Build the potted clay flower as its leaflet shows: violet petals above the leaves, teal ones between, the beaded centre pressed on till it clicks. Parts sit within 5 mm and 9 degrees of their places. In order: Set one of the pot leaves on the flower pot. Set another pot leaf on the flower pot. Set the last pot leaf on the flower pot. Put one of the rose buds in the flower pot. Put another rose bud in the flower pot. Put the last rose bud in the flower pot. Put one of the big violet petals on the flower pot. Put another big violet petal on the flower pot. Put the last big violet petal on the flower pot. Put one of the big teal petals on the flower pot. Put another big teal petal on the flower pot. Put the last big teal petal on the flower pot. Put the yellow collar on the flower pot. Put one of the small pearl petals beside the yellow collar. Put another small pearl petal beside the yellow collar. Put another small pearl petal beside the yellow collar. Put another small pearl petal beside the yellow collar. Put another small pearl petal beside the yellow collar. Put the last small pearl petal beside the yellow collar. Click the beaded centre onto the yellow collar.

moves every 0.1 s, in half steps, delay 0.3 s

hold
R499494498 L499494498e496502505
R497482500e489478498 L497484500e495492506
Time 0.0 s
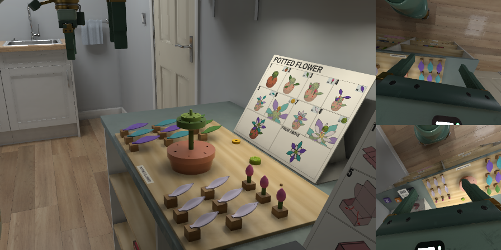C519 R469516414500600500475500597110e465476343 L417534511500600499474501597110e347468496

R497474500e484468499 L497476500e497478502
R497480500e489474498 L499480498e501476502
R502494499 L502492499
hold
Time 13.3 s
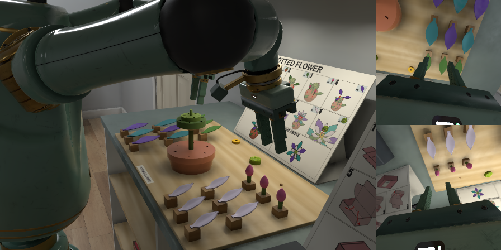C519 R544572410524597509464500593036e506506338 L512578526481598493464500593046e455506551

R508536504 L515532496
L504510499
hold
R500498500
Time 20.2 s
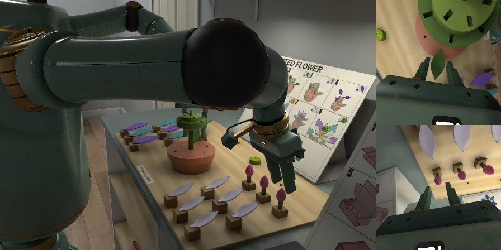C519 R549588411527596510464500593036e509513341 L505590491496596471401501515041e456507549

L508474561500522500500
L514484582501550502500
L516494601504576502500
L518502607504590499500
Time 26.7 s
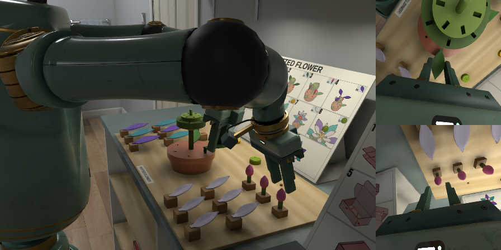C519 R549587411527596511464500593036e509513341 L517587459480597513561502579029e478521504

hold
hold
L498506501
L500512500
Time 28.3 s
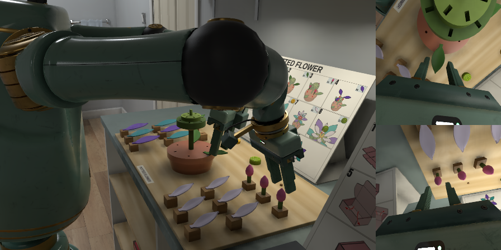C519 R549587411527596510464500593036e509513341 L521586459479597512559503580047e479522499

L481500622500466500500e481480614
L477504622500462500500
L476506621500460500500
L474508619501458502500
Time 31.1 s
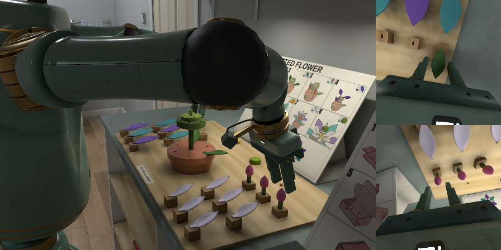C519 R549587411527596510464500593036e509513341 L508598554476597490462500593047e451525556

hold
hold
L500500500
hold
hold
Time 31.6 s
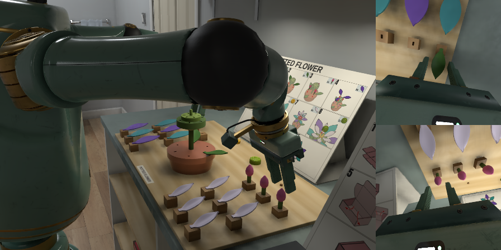C519 R549587411527596510464500593036e509513341 L508598554476597490462500593047e451525556

hold
hold
hold
L500480500
L499462498
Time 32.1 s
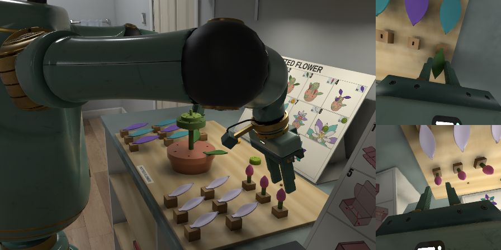C519 R549587411527596510464500593036e509513341 L508598554476597490462500593029e451525556

L496448495500502500500
L492448483500512500500e492464506
L478456451500542500500e487464510
L467466420500574500500
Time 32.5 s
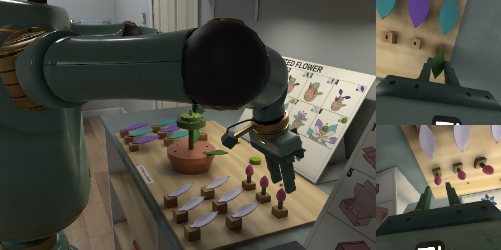C519 R549587411527596510464500593036e509513341 L508591554476597491463500593029e450522557

L462480409498596501500
L464490412498606501500
L469496418500608503500
R500502500 L471496422500608503500
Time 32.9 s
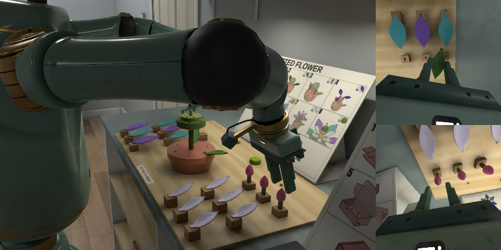C519 R549587411527596510464500593036e509513341 L503584542476597500499499600029e448516559

R497512500 L474498425498606501500
R494524499 L475498426498608501500
R494530502 L478496427498606501500
R496532501 L478496424498608501500
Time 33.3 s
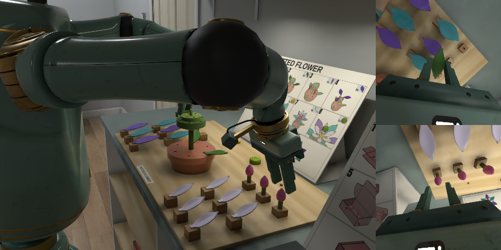C519 R549589411527596510464500593036e509514341 L496583524484597519577500564029e449517558

R497520500 L477498422498608501500
R497506500500500500494 L476498421498606501500
L474498415498606501500e518538481
R500498500500500500494 L470496407498606501500e524542475
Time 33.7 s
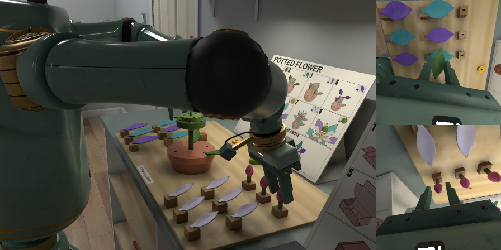C519 R548594411527596510464500593036e510516342 L492583510499597524600500501029e451520557

L466496395500604503500e534540462
R500498500500500500494 L461498384500596503500
L460498377500566500500
R499500498500500500494 L464502382499532498500
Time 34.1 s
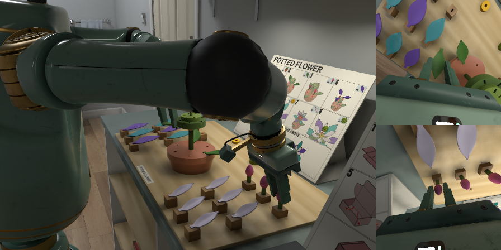C519 R548594411527596510464500593023e510516342 L486582492516597517572500431029e455527553

L491512414
R500500500500500500494 L516520451
L518516481498498501500
hold
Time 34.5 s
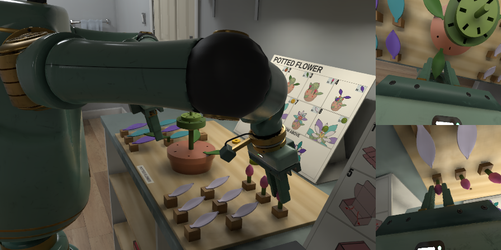C519 R548594411527596511464500593018e510516342 L480583466521597510538501408029e469530533

hold
hold
hold
L506502505e496514505
L514506509498500501500
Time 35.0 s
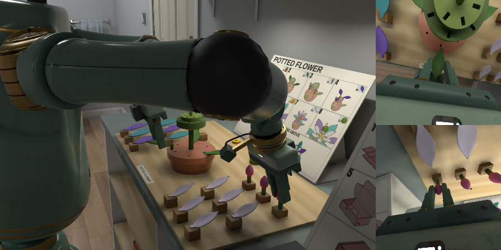C519 R548594411527596510464500593018e510516342 L482585463521597509539500408029e470532531

L510506507
L504504502500500500500
L500506500
L500508500
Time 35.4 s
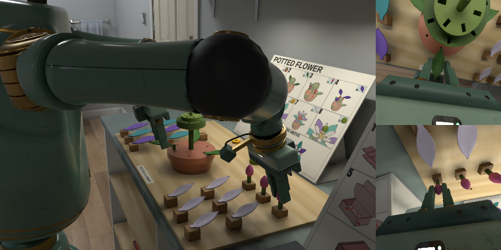C519 R548594411527596510464500593018e510516342 L484586465520598508539500408029e469535533

L500510500
L500510500
hold
hold
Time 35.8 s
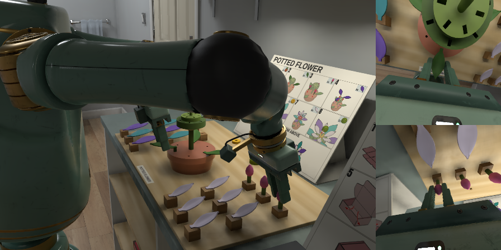C519 R548594411527596510464500593018e510516342 L484588465520598509539500408029e469537532

hold
R497498500500500500490 L497506500
L497512500
L500510500
R500496500 L500504500500500500512
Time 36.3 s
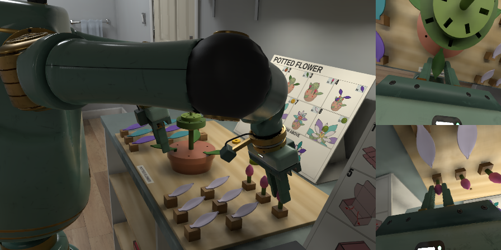C519 R548594411527596510464500593018e510516342 L484588465520598509539500408029e468538532

R500482500e498486497
R498466501e496478498 L496498498
R497456502 L486488495
R492454506500498500500 L472476493500498500516
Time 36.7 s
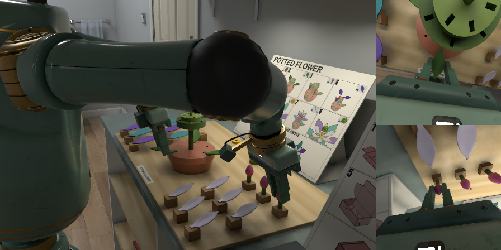C519 R548594411527596510464500593018e510515342 L484590465520598509539500408041e468539532

R470456530499484498500 L456464501500482500500
R446458558499470498500 L446458518498460501500
R426468578500454500500 L447468550495434504500
R416478588500442500500 L454484575495412506500e472446556
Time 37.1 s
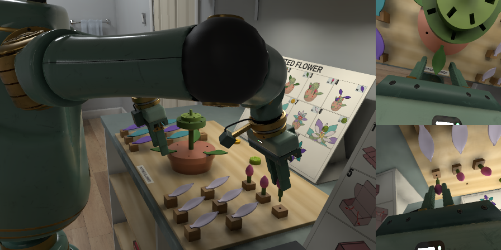C519 R547585412527596511462500593018e509511342 L480587464520598509541500409057e470532531

R411486592500434500500 L465498584494400505500e459462568
R411488592501432502500 L474504579494400505500e452472569
R408488591501430502500 L479504576492398503500e444478569
R408488591501432502500 L480504570491398502500e437484570
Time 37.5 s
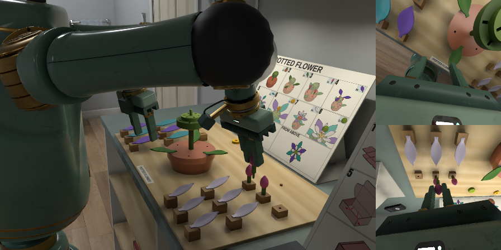C519 R531579429522596519432501574018e513508350 L470582475512598514580499440057e465521541

R408490591503440500500 L480506567493398500500e434488565
R412494586503452500500 L484506565494400499500
R432506566503470500500 L482506563493402498500
R455516544501486502500 L485504564494402495500
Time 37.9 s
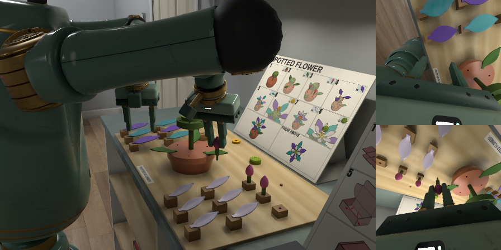C519 R513577447510596527406500533018e519506366 L466583490499599513600499510057e452517555

R478512521 L485504564494402495500
R492504506500498500500 L485506566496402495500
L483506570498402494500
L483506578500400493500
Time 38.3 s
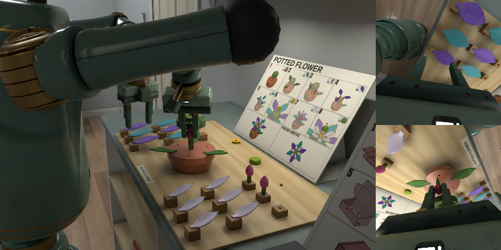C519 R501578459505595529401500515018e520507377 L463584502495600506574500567057e439516565

L483508588500402493500
L481514592500410493500
L483522578501438494500
L488526554503470498500
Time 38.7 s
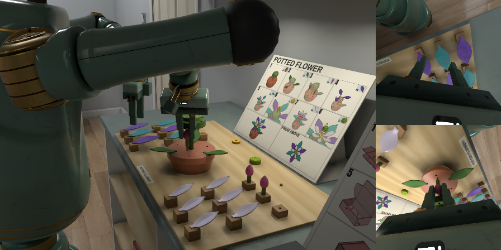C519 R500579460504595529401500514018e521508378 L460586519497600500502500600057e412517574

R502500499 L493518528
L497506510
hold
hold
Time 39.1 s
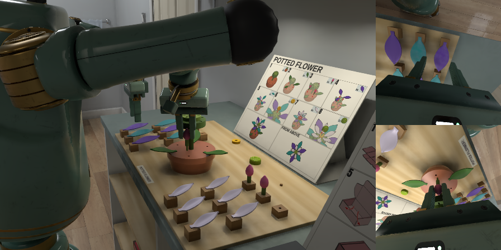C519 R500579460504595529401500514018e521507378 L457590533500600500464500593057e399520575

hold
hold
L500498497
hold
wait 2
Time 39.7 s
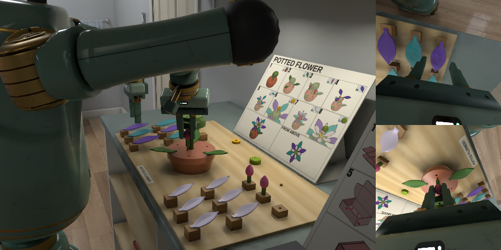C519 R500579460504595529401500514018e521508378 L457591534500600500464500593057e399521575

R502510499
R504518499498500501500
R504518499
R501510502
R500506503
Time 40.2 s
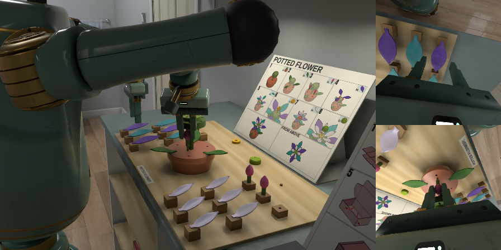C519 R500580460504596529401500514018e521509378 L457591534500600500464500593057e399521575

R500506503
R500506503
R500506500
R499506498
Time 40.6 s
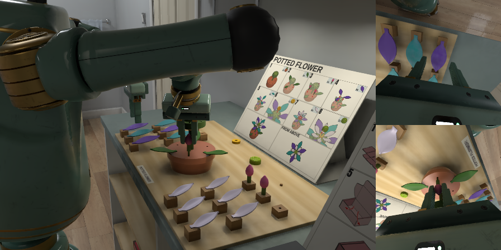C519 R501583460504596529401500514018e521510379 L457591534500600500464500593057e399521575

R499506498
R499504498
hold
hold
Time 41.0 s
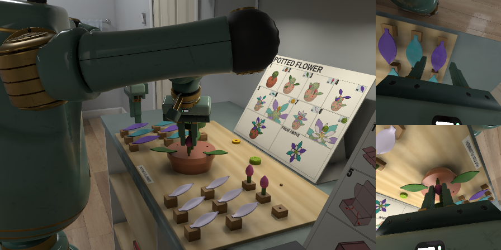C519 R501584460504596529401500514018e521511379 L457591534500600500464500593057e399521575

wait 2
R499504498
R499510498
hold
R500504500500502500510
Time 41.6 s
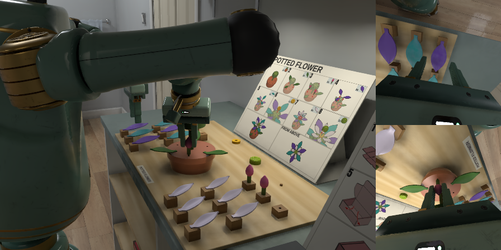C519 R501585460504596529401500514018e521512379 L457591534500600500464500593057e399521575

hold
hold
hold
R499496498
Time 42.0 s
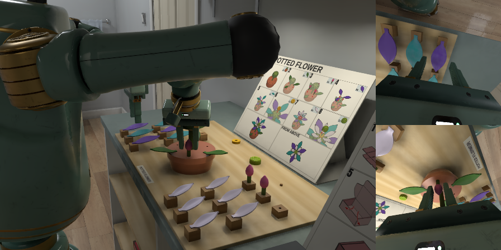C519 R501586460504596529401500515028e521513379 L457591534500600500464500593057e399521575

R496486485
R499474468500496500508
R522470449500478500500
R549476436499454498500
R570490433499430498500e482550406
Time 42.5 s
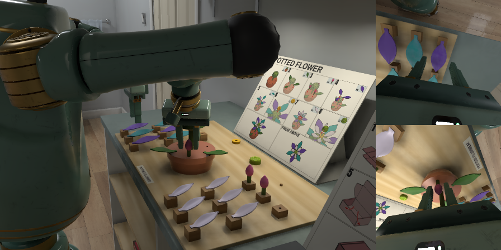C519 R500584458504596529401500515029e521511376 L457591534500600500464500593057e399521575

R579502438497410500500e486570431
R583508438497396500500
R584510439500392500500
R592512436500392500500
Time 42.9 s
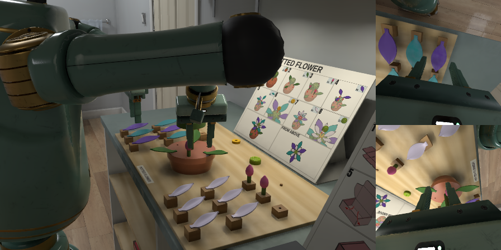C519 R511580446493596528403500476036e518519358 L457591534500600500464500593057e399521575

R597514432499398498500
R582522443499426498500
R560528460499460498500 L500500500
R533522478497484500500
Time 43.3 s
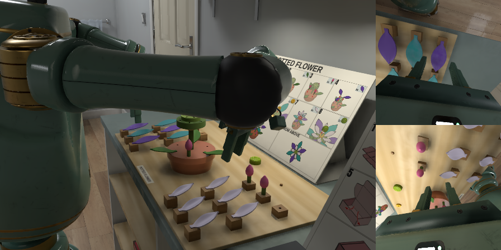C519 R530582433475596516447500415036e518525358 L457591534500600501464500593057e399521575

R513510490
R502502499
hold
R500500500
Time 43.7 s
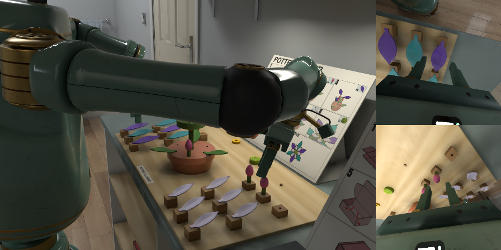C519 R541587425471595508472500404036e518527360 L457591534500600501464500593057e399521575

R501510502
R502526503
R502534503
R503534500
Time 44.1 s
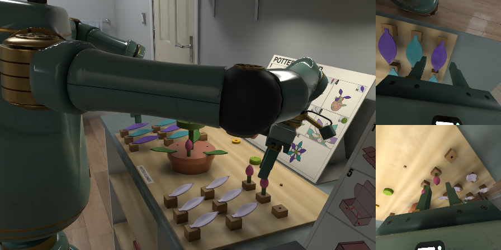C519 R541587425472596508472500404036e518528360 L457591534500600500464500593057e399521575

R500522500
R499510498
hold
R499498498502500499474
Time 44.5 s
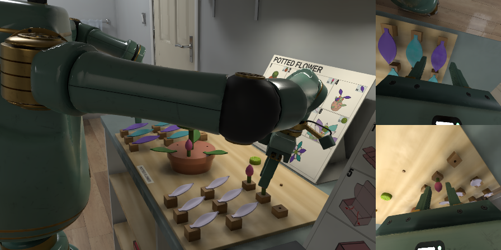C519 R542593426471596508472499404036e518531362 L457591534500600500464500593057e399521575

hold
hold
hold
hold
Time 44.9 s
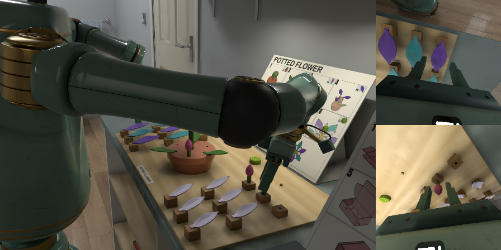C519 R542595426472596508472500404025e518532361 L457591534500600500464500593057e399521575

hold
R500484500
R500466500
R498454501
R495450504
R490438520500492500500
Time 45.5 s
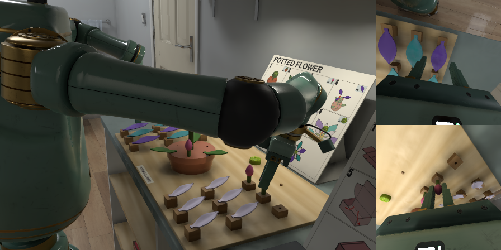C519 R542592426472596508472500404018e518530361 L457591534500600500464500593057e399521575

R482430543500482500500
R469446576498470501500
R460470597498464501500
R456490608501460502500e514490605
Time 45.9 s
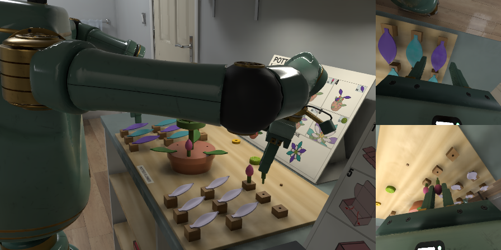C519 R540581429472596508476501403018e520524364 L457591534500600501464499593057e399521575

R457498610503458500500
R456502608503458500500
R453504610501458502500
R448508604502464499500
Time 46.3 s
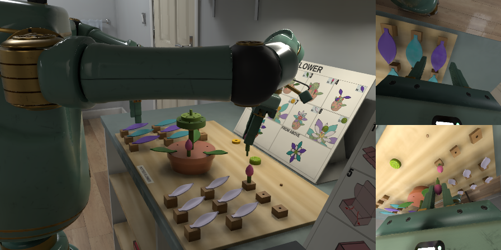C519 R533575449470595499502500400018e522521385 L457591534500600501464499593057e399521575

R442512593502470499500
R442518559502482499500
R446520525503492500500
R468514504503498500500
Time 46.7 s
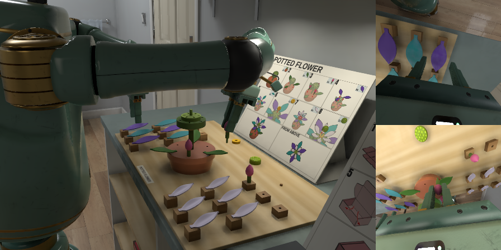C519 R523576471471595491530500405018e518523408 L457591534500600501464499593057e399521575

hold
hold
hold
R499506498499500498500
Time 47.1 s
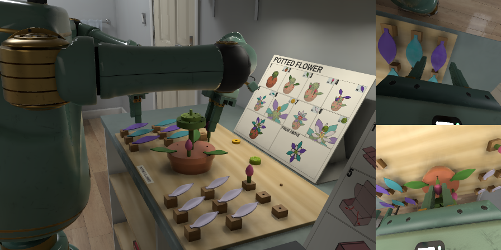C519 R514580476472595490536501407018e517525411 L457591534500600501464500593057e399521575

R499512498
R498512501
R498508501
R497506500
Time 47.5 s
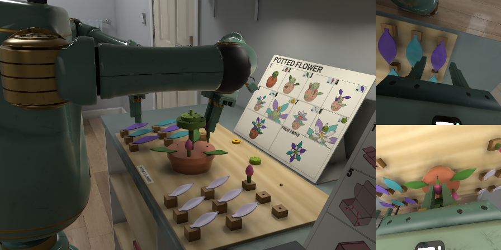C519 R514581476472595490536501407018e517526411 L457591534500600500464500593057e399521575

R495506496
R496504498
R499504498
R500506500
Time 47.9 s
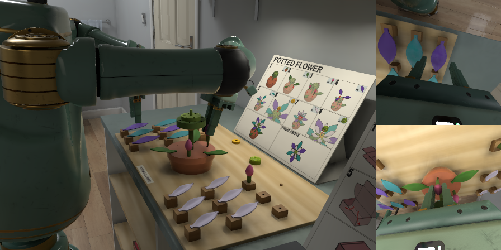C519 R513583476472595490536501407018e517527411 L457591534500600500464500593057e399521575

R500508500
R500504500
hold
hold
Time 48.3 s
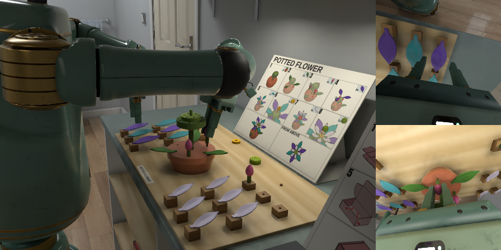C519 R513584476472595490536501407018e517528411 L457591534500600500464500593057e399521575

R500504500
R500510500
R500510500
R500504500500500500510
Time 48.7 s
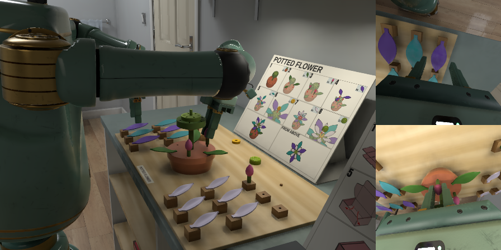C519 R513585476472595490536501407018e517529411 L457591534500600500464500593057e399521575

hold
hold
R499500498
R502498499
